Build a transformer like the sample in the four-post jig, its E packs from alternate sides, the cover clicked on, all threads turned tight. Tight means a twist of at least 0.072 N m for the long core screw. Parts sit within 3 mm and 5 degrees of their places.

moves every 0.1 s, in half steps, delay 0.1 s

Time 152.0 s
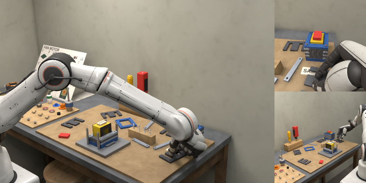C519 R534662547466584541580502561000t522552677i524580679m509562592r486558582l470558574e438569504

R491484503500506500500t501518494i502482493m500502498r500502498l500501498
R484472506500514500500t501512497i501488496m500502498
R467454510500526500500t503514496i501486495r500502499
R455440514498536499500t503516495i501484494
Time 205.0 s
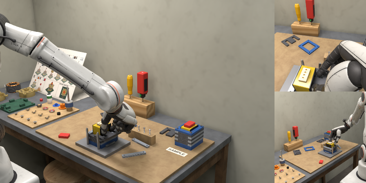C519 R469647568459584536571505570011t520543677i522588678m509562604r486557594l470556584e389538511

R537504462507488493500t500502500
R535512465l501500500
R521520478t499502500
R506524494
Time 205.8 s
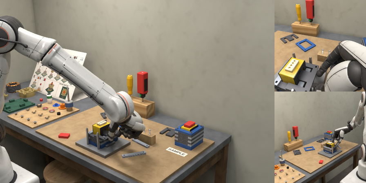C519 R475651562460584536566499575009t521545677i522588678m509562605r486557594l470555585e399541510

Rm499500501
Ri501500500
hold
hold
R499498502
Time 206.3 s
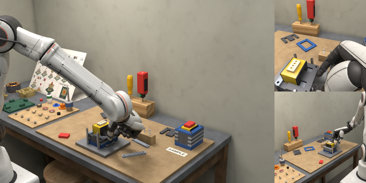C519 R475651562461584536566499575009t521545677i523588678m508562606r486557594l470555585e398541510

R498498503i499500500
hold
hold
hold
R502498497t501498500i501502500
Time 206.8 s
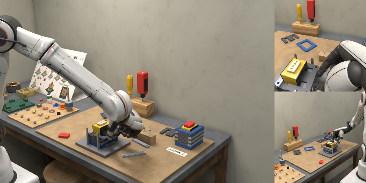C519 R475651563461584536566499575009t521545677i522588678m508562606r486557594l470555585e398541510

R507496493m499500500
R512496489500506500500
R516498487500514500500t500497500i500503500
R534500474498532499500t500492500i500508500m499499500
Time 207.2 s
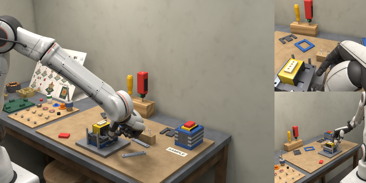C519 R477651561462584538570499572012t522543677i524589678m507562606r486557594l470555585e398541510

R555504459497550498500t500487500i500514500
R563516455494560498500t500484500i500517500
R560528456494560498500t500483500i500517500
R540526469497542498500t500486500i499514500
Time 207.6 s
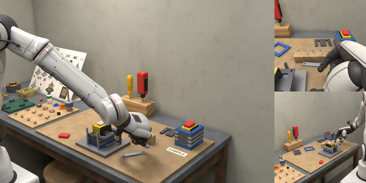C519 R491654553479585548592501539039t521525677i524609678m507562606r486557594l470555585e394540508

R521518483497524498500i499508500
R509508494m501500500
Ri499501500
hold
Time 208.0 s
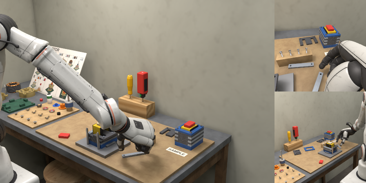C519 R494657550484586549596501529051t521516677i523617678m507562606r486557594l470555585e394539509

hold
R497518501m501500500
R497534501
R497534501500502500500i499500500
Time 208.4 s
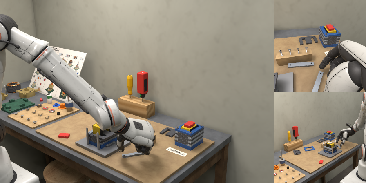C519 R494661550484586548596501529052t521516677i522617678m508562606r486557594l470555585e396540508

R497518501
R497506501
hold
hold
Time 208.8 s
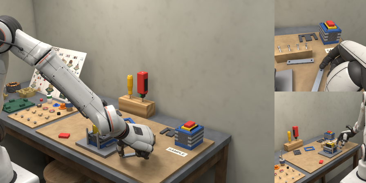C519 R494663550485586549596500528052t522516677i522617678m508562606r486557594l470555585e398541508

Rt500503500i500497500
Rt500505500i500495500
hold
Rt500505500i500495500
Rt499504500i499495500
Rt499504500i499495500
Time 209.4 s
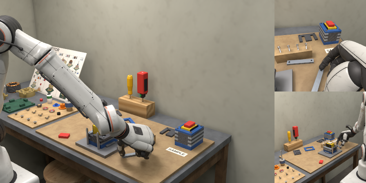C519 R494663550485586549596500528046t522521677i522613678m508562606r486557594l470555585e398541508

Rt499504500i499495500
Rt500499500i500495500
Rt499504499m500500499r500500499
Rt500511499i501489499m501500496r500500496l500501497
Rt500518498i501483498m501499495l501500496
Rt500519497i501482497m500500495r500500496l501501496
Rm500500495r500500496l501501496
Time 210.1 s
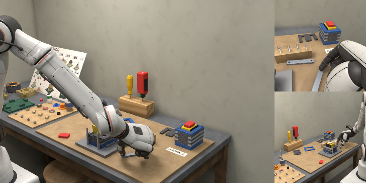C519 R494663550486586549596500528044t522521677i522611678m509561601r486557591l470556581e398541508

Rm500500495r500500496
Rm500500496r500501496l500501497
Rm500500496r500501496l500501497
Rm500500496r500501496l500501497
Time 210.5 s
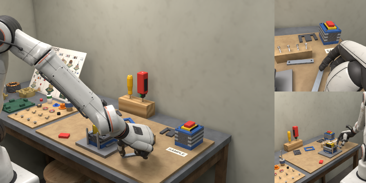C519 R494663550486586549596500528044t522521677i521611678m509561595r486557586l470558577e398541508

Rm500500496r500501496l500501497
R498498499
R497494501500498500500m500502498r499502498l500501498
R495488504500496500500
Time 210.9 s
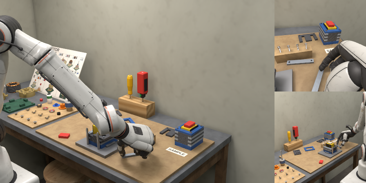C519 R494663550485586549596500528044t521521677i521611678m509561591r486558581l469559574e397540508

R490480508500492500500
R475460520500480500500m500501499r500502499
R459442530500466500500
R445428541500454500500
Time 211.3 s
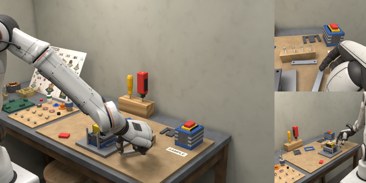C519 R491658553482586548593500536045t521521677i521611678m509564590r486560580l469559573e395540509

R437428545500448500500
R440446544502450501500
R450474537501460503500
R466494526502472504500
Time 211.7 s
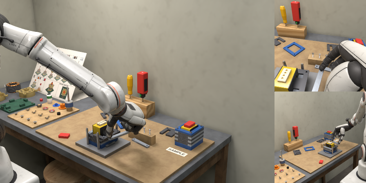C519 R478645561469587538576499565046t521521677i521611678m509564589r486561580l469559572e389538510

R482502512503484502500
R492504505
hold
hold
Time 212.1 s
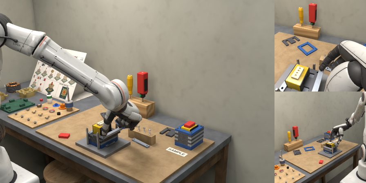C519 R473645565463586534566499575046t521521677i521611678m509564589r486561580l469559572e391539511

hold
R493504503503502502500t502518498i502483498
R486508507505502503500t501515498i501486498
R488508507t501514499i501487499
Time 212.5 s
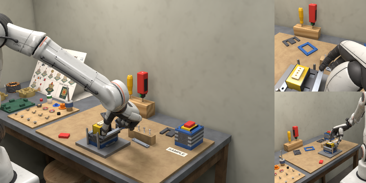C519 R473645565462586535567499575046t521521677i521611678m509564589r486561580l469559572e391539511

R495504504t501513499i501488499
R497502501t501512499i501489499
Rt501511499i501489499
Rt501510499i501490499
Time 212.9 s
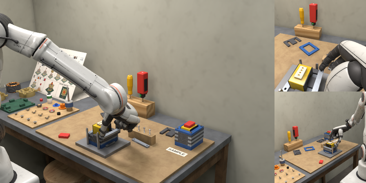C519 R471646566462585536567498574045t521521677i521612678m509564589r486561580l469559572e391539511

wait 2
Rt500506499i500494499m500499503r500499502l501499502
Rt500499500i500501500m500499508r500495505l501498503
Rt500495500i500505500m500498514r500497511l501497510
Rt500494500i500506500m500498511r500498510l501498506
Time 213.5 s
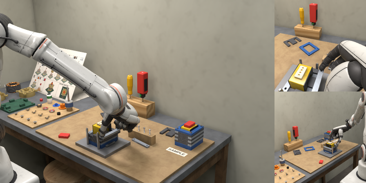C519 R471646566462585536567498574045t521521677i521612678m509563593r486559582l469558574e391539511

Rm500500507l500499503
Rr500500503l500500502
Rr500500502
Rm500500501l500500503
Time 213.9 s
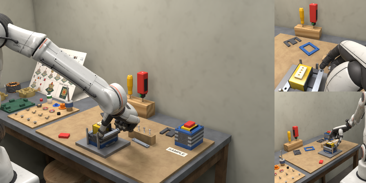C519 R471646566462585536567498574053t521515677i521617678m509562605r486557593l469556582e391539511

R499496502
R500492500498500499500l501499502
R507492493493498493500
R511496486485498486500t500503500i500497500
R515506484481498481500t500505500i500495500
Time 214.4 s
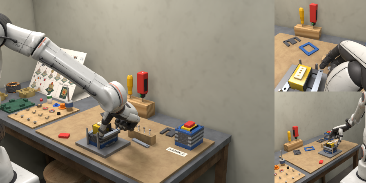C519 R472645565463587534566499575053t521515677i521617678m509562606r486557594l470555585e390538511

R514514485481500478500t500505500i500495500
R504522493481500478500t500504500i500495500
R492522505483500479500t500504500i500496500
R485514512490500486500t500500499i500499500
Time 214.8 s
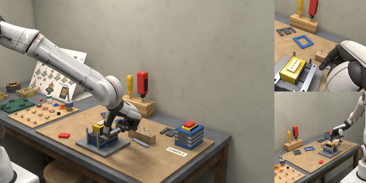C519 R475649562476595522566499575045t521520677i521612678m509562606r486557594l470555585e385537511

R483504515t500504500i500495500m500500498r500500498l500501498
R483500515t500501500i500499500m499500500r499500500l500501500
R480498516500500500500t500503500i500497500
R485498512t501507499i501495499m500500497r500501498l500500498
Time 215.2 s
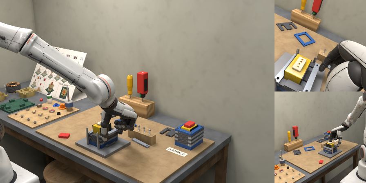C519 R472651565482597517566499575040t521523676i521608678m508562605r486557593l470556584e379536511

R491498506t500504500i500497500m501500495r501500496l501500496
Rt501499500i500502500r500500496
Rr500501498
Rm500500501r500501500l500500501
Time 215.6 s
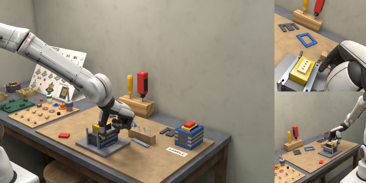C519 R470651566482597517566499575035t521527676i521605678m509562601r486557590l470556581e378536511

Rm500500502r500500501
Rr500500502
R504498498i500501500m500500502l500500501
R507494493t500498500i500502500m500500502r500500502l500500502
R506488494t500497500i500503500m500500503r500500503l500500502
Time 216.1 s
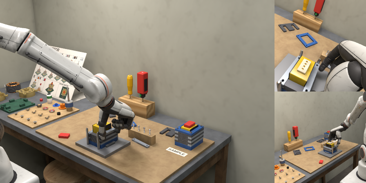C519 R471651566482597517566499575039t522525676i521608678m509562603r486558591l470556582e379536511

R501478498t500503500i500497500l501499502
R501452503500502500500t500505500i500495500
R499428509500508500500
R498422529501522503500t500504500i500496500
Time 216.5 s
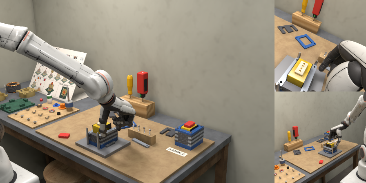C519 R471646566482597517566499575037t522526676i521607678m509562605r486557594l470555585e376536511

R493434551502536504500t500504500i500496500
R492458557502540504500i500496500
R492478557503540502500t500503500i500496500r500500499
R494490553506538502500t501517497i502483496m500500497r500500497l500501497
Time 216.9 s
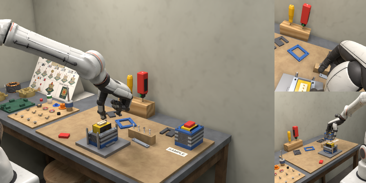C519 R470632576484596523584500555029t522531676i522601678m509562605r486557594l470555585e363536508

R494494546506534502500t500499500i500499500m499500500r499500500l500501500
R493498541504530501500t500496501i499505501r500500501l500500501
R493498541504528501500t499492502m500500502
R494500539504528501500
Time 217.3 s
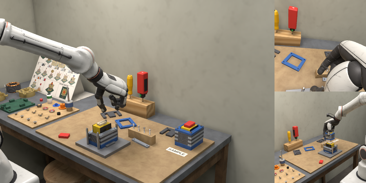C519 R469631585489595529594500535024t522534676i522598678m509562605r486557593l470556584e362536506

R495500537504526501500
R495500537504526501500
R494498539503526502500
R494498539503528502500
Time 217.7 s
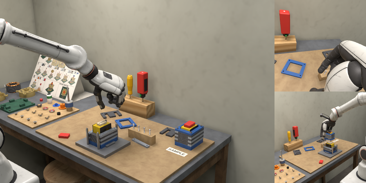C519 R468631595495594534599500514028t521532677i522601678m509562605r486557594l470555585e364536506

R494498542503530499500
R492502545504532498500
R492502552506536499500
R492504559507542500500
